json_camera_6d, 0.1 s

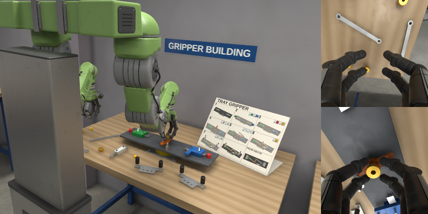R 34 154 1389, -4 95 31, 82 -14 55, 17, tips 19 -17 147, 18 17 147, -18 18 147, -18 -17 147. L -396 44 1469, -4 95 32, -47 26 -84, 30, tips 19 23 146, 18 -23 146, -18 -23 146, -18 23 147. Base. Camera 1534, 4 -95 -32
{"right": {"position": [0.034, 0.154, 1.389], "rotation": [-0.567, -0.283, 0.773, 0.822, -0.144, 0.551], "gripper": 0.017, "thumb": [0.019, -0.017, 0.147], "index": [0.018, 0.017, 0.147], "middle": [-0.018, 0.018, 0.147], "ring": [-0.018, -0.017, 0.147]}, "left": {"position": [-0.396, 0.044, 1.469], "rotation": [0.883, 0.183, -0.432, -0.467, 0.263, -0.844], "gripper": 0.030, "thumb": [0.019, 0.023, 0.146], "index": [0.018, -0.023, 0.146], "middle": [-0.018, -0.023, 0.146], "ring": [-0.018, 0.023, 0.147]}, "base": [0.000, 0.000, 0.000]}

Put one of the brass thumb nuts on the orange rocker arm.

{"right": {"position": [0.034, 0.155, 1.389], "rotation": [-0.568, -0.282, 0.773, 0.822, -0.143, 0.551], "gripper": 0.018, "thumb": [0.019, -0.017, 0.147], "index": [0.018, 0.017, 0.147], "middle": [-0.018, 0.017, 0.147], "ring": [-0.018, -0.018, 0.147]}, "left": {"position": [-0.396, 0.043, 1.469], "rotation": [0.883, 0.184, -0.432, -0.467, 0.264, -0.844], "gripper": 0.029, "thumb": [0.019, 0.023, 0.146], "index": [0.018, -0.023, 0.146], "middle": [-0.018, -0.023, 0.146], "ring": [-0.018, 0.022, 0.146]}, "base": [0.000, 0.000, 0.000]}
